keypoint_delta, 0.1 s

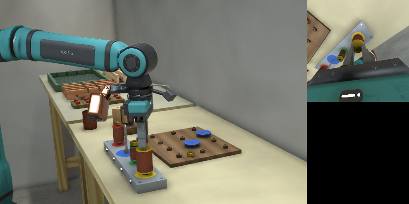R -48 392 1149, 0 100 0, -16 0 -99, 22. Camera 517, -1 24 97, 100 5 0

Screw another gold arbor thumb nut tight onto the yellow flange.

R500500500495500478506500521
